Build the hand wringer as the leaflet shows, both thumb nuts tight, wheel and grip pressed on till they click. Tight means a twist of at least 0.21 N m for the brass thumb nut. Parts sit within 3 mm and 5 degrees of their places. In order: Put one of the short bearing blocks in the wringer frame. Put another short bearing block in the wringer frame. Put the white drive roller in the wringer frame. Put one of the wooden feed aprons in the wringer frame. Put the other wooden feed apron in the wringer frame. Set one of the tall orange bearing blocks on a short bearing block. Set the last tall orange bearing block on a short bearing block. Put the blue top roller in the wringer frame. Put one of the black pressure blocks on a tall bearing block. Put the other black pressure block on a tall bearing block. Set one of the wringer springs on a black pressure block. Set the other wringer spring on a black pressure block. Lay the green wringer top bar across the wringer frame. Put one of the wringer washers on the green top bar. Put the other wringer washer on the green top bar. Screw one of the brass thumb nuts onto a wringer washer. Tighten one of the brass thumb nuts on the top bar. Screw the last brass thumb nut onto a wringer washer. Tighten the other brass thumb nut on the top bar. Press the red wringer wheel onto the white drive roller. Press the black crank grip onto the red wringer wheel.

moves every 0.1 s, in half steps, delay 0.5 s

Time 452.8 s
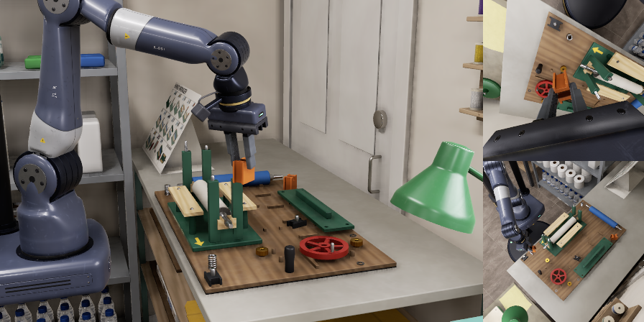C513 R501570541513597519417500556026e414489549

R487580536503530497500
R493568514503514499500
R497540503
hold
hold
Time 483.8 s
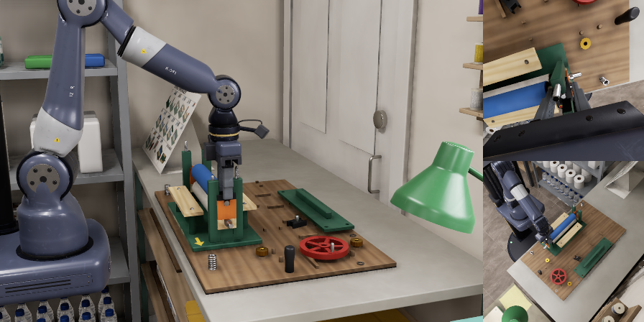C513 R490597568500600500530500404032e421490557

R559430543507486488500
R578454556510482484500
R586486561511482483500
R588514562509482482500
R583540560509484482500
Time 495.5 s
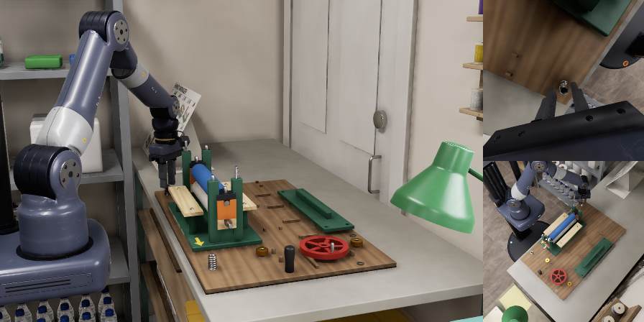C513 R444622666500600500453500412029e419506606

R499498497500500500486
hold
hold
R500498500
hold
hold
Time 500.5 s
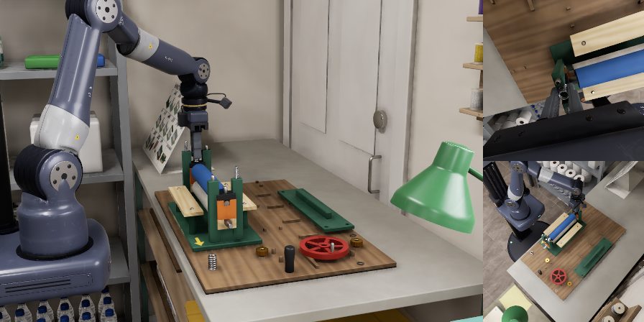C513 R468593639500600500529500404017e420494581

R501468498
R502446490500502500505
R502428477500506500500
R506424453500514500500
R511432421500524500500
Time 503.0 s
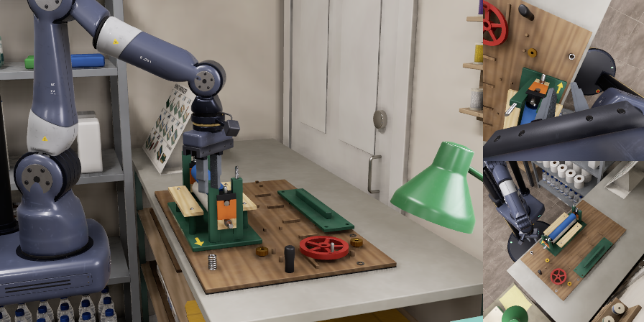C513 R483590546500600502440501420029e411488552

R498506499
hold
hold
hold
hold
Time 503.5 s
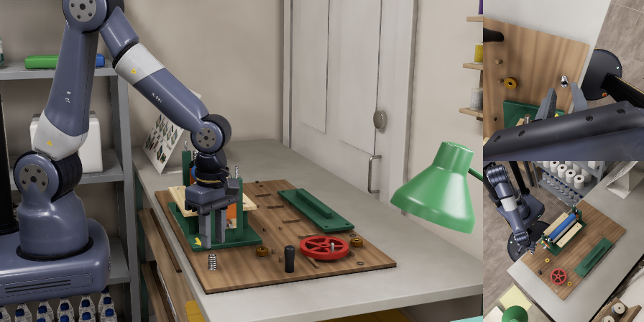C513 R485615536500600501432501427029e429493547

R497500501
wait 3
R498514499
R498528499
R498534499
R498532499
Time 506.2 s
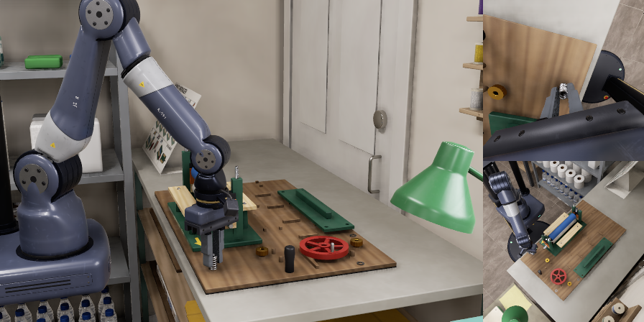C513 R484625536500600501432500427017e436496546

R510410555500446500500
R512414562502442501500
R512418566502438501500
R513424571500434500500
R514440573500430500500
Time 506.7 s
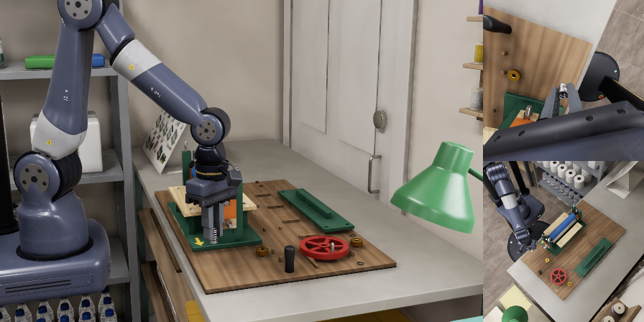C513 R485608540500600500440500420017e424491549

R515458571502428501500
R509494546502452501500
R503526520500482500500
R501538504500496500500
R500534500
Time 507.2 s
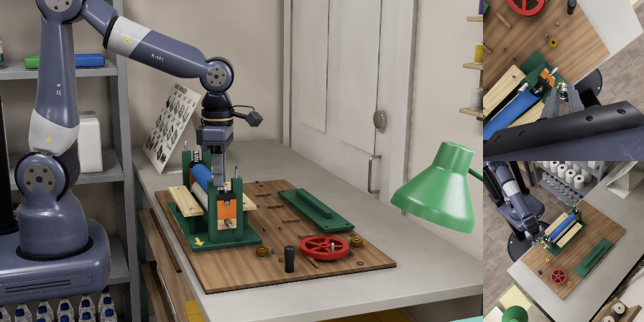C513 R488585557500600500493500400017e412488554

R499520497
hold
hold
hold
R500504500
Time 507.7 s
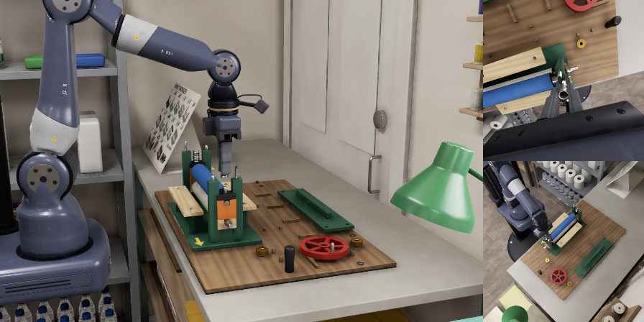C513 R490585568500600500530500405017e415489557

R500510500
R499510497
R499510497
R498512499
R500514500
R500512500
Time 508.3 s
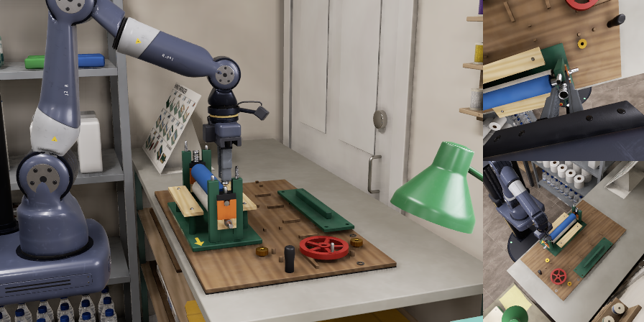C513 R490588568500600500529500404017e416489557

R500510500
R498506499
hold
hold
hold
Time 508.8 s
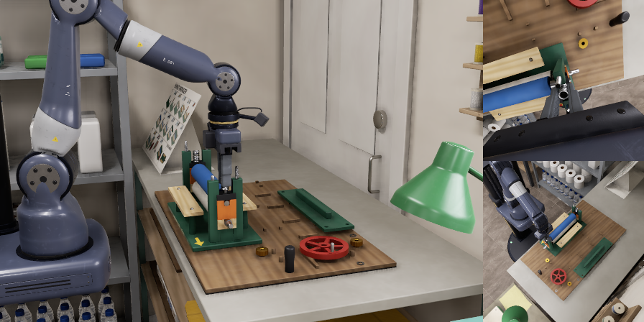C513 R490591568500600500529500404017e418489557

hold
R499500497502500501507
hold
R500500500
R500500500
R500496500
R499478497
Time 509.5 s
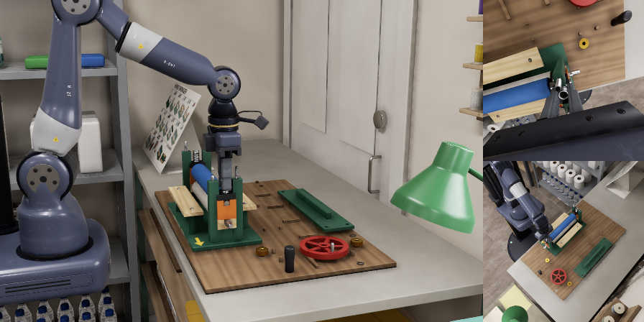C513 R490593568500600500529500404017e418489557

R502456501498500499507
R511436510500492500500
R523426523500478500500
R546434544500458500500
R565446566500442500500
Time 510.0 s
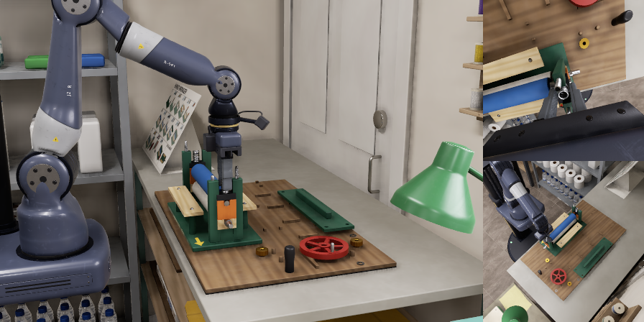C513 R490592568500600501529501404024e419489557

R576464578500434500500
R583476583500432500500
R583492583500434500500
R584500586503432499500
R583510583503434499500
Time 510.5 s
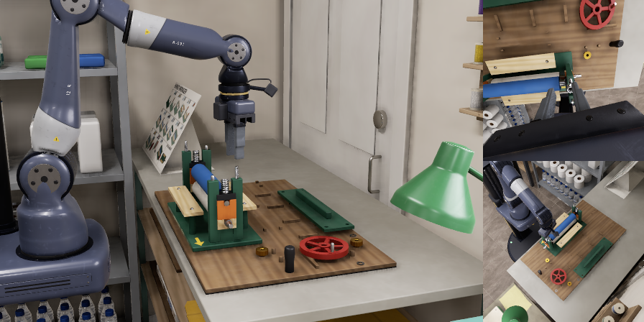C513 R498575575500600500551500414031e418489558

R583520583501436498500
R582532580501436498500
R577542577501440498500
R570556570501444498500
R561570560503450499500
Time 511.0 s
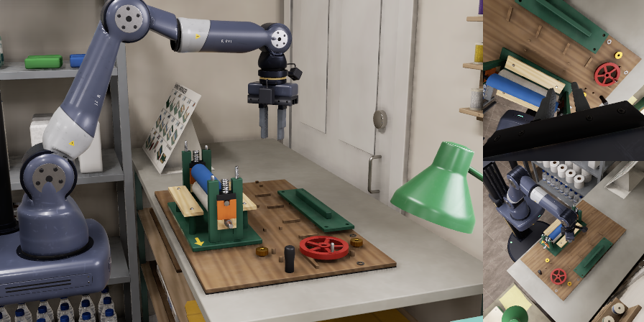C513 R521571599500600500592501461031e439499569

R544574543503466499500
R525566524501484498500
R510536508
R502510501
hold
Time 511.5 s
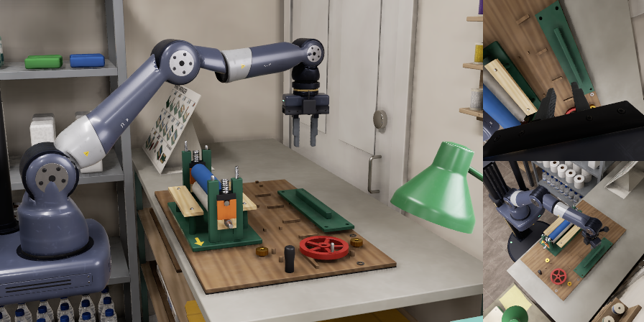C513 R542583620500600500598500518031e463522583

R499500497500500500500
R499500497
hold
hold
hold
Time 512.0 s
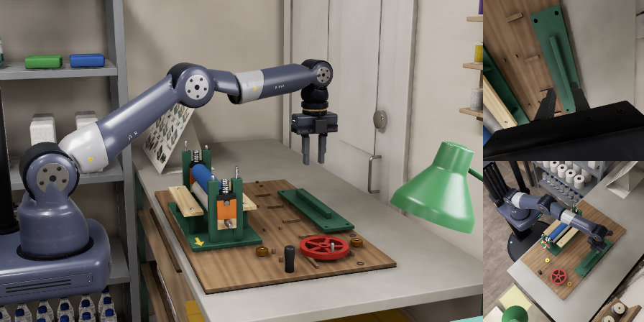C513 R546594625500600500596500529031e470536588

R497496497
hold
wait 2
R499522497
R497546497
R496562499
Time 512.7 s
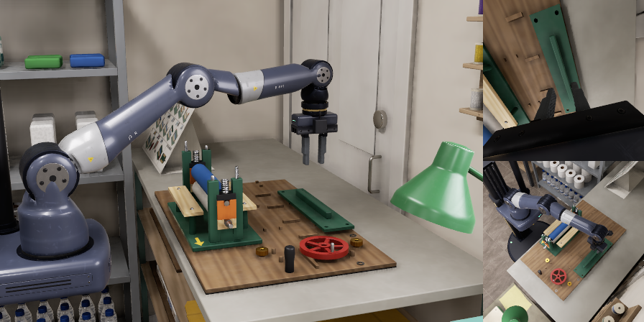C513 R546594625500600500596500529031e470536588

R498568499
R498572499
R499568497
R498550499
R498534499
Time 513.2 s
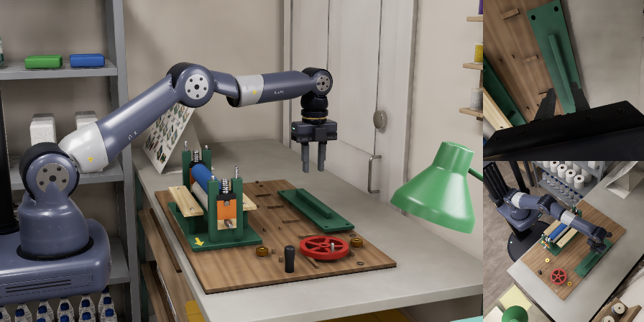C513 R546601625500600500596500529031e470536588

R498522499
R499514497
R499512497
R499512497
hold
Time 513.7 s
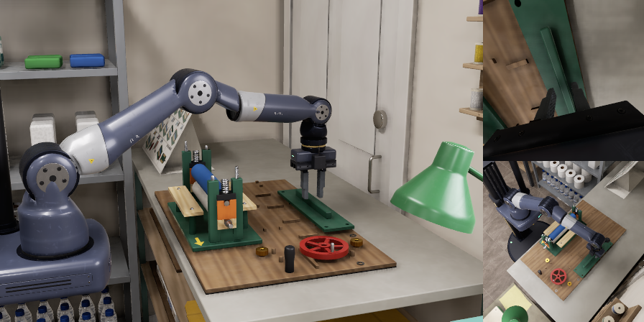C513 R546619625500600500596500529031e471540589

hold
R499498497500500500477
hold
hold
hold
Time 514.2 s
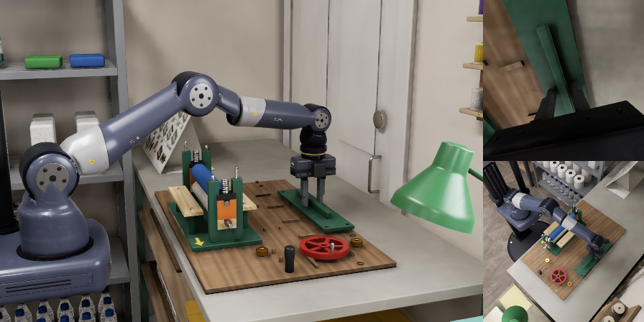C513 R546623625500600500596500529031e472541589

hold
hold
R498476499
R496452499
R494426498
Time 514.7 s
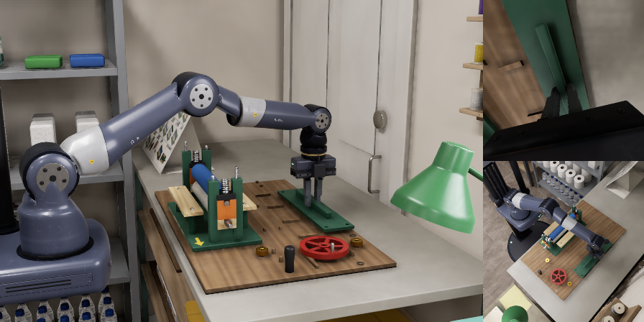C513 R546623625500600500596500529016e472541589

R488412493
R468400488
R447400481
R430406477
R420416473
R410424472
R407432469
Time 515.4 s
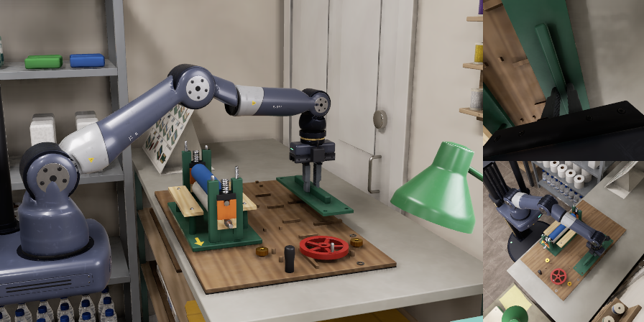C513 R545611625500600500596500529016e469535588

R403438467
R401446467
R395452466
R395460466
R391472465
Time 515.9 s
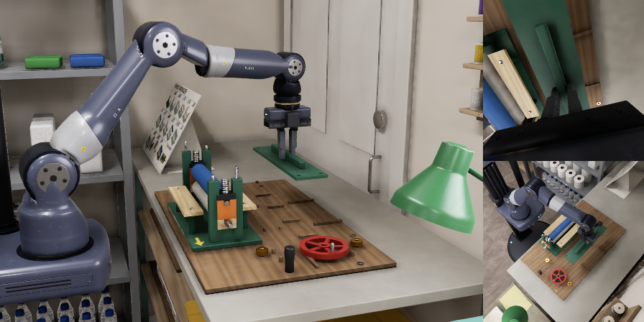C513 R526588619500600500596500529016e451510581

R396484465500500500500
R418502473
R443514482
R470512489
hold
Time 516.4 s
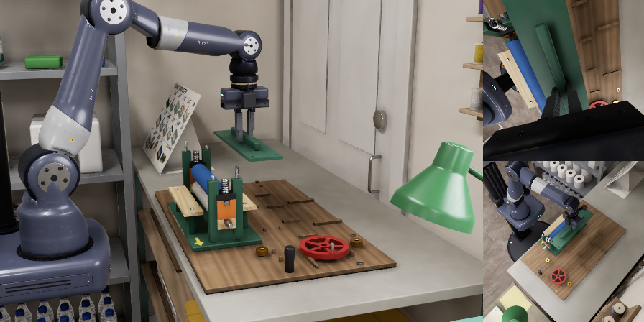C513 R499574610500600500596500529016e426493570

hold
hold
hold
hold
hold
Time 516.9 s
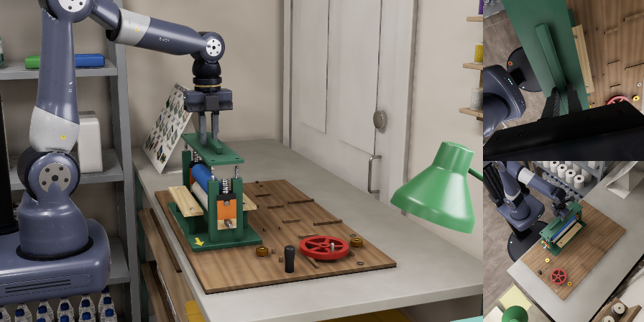C513 R479576603500600500596499529016e410488562

hold
R500496500
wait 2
R499494497
R499496497
R499502497
R499508497
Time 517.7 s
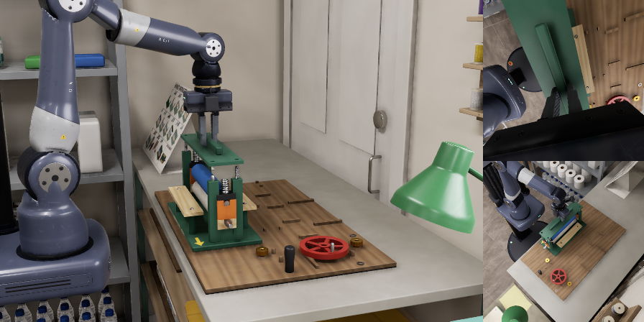C513 R480576604500600500596500529016e411488562

R498508499
R498514499
R499524497
R499526497
R499518497
R498508499
R499500497
